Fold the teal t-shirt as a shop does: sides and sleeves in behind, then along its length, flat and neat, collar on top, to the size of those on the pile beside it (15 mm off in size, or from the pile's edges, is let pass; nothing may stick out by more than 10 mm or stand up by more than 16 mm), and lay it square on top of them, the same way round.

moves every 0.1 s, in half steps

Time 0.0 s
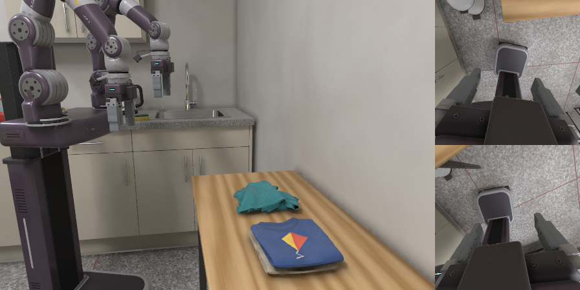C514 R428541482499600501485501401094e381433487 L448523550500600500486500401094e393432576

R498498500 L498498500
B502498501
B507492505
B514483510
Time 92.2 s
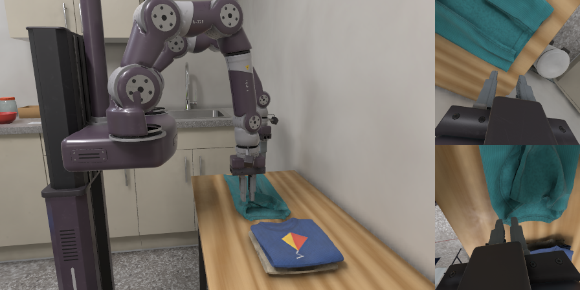C514 R521592463501600499599500514014e502469454 L540585551500600500453500588036e501471539

hold
hold
hold
R498504500
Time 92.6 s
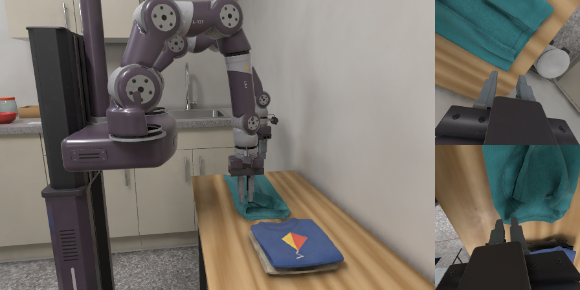C514 R520593463500600499599500514014e502469454 L540585551500600500453500588036e501471539

R498510500
R496518498
R496524498
R494528499
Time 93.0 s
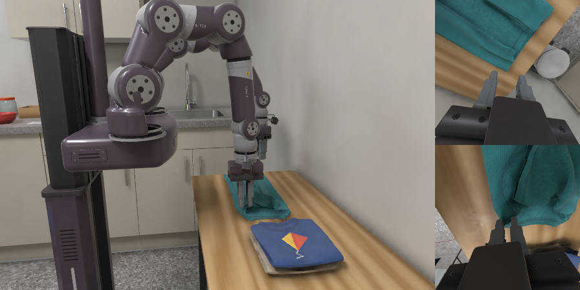C514 R519597463500600499599500514014e504472455 L540585551500600500453500588036e501471539

R494528499
R496528498
R496526500
R496520498
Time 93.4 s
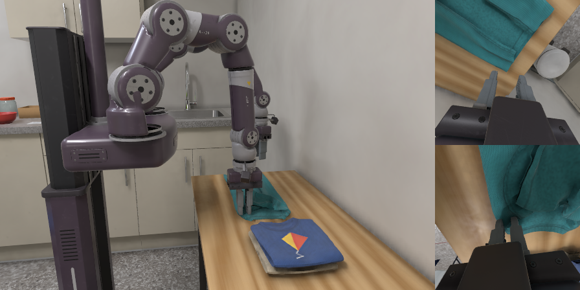C514 R519603463500600499599500514014e506477457 L540585551500600500453500588036e501471539

R496514498
hold
hold
hold
hold
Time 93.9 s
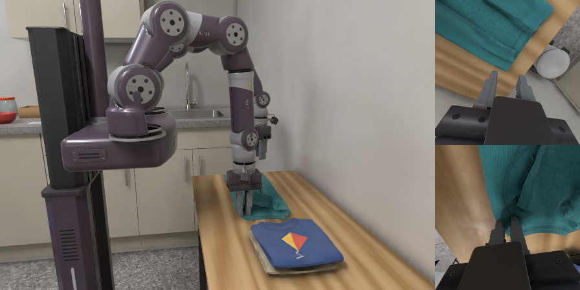C514 R519604463501600499599499514014e506479457 L540586551500600500453500588036e501471539

R498494498500500502531
R498480498
R498466500
R502456504
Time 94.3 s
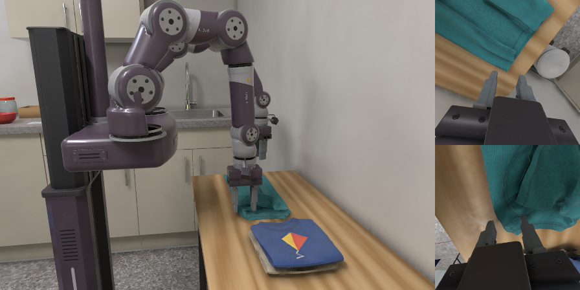C514 R519599463500600500599500514045e505475456 L540586551500600500453500588036e501471539

R507460509
R516468514
R527476523
R536480530
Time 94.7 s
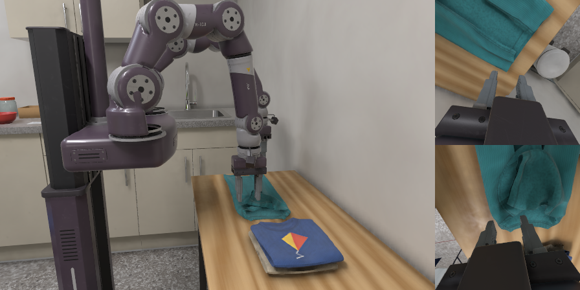C514 R523593467500600500599500514045e503470456 L540585551500600500453500588036e501471539

R538488534
R536494532500500498500
R536500530
R536502528
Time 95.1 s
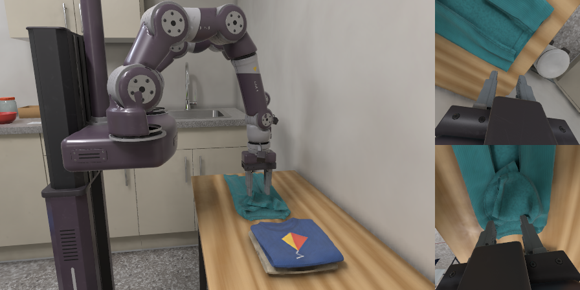C514 R531592474500600499599500514045e505472459 L540585551500600500453500588036e501471539

R527506523
R518504516
R509502507
hold
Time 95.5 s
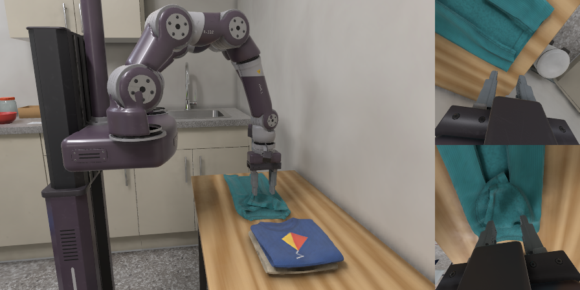C514 R535593477500600499599500514045e507474461 L540586551500600500453500588036e501471539

hold
hold
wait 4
R500504498
R500512496
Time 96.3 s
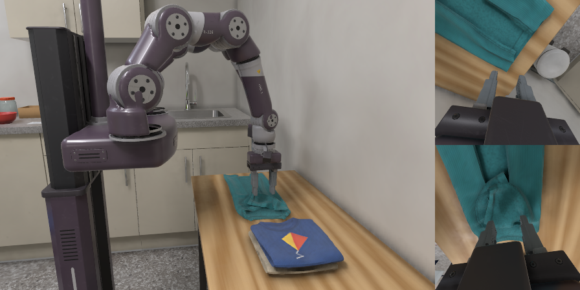C514 R535594477500600500599500514045e507475461 L540585551500600500453500588036e501471539

R500522496
R500530498
R502534498
R502532498
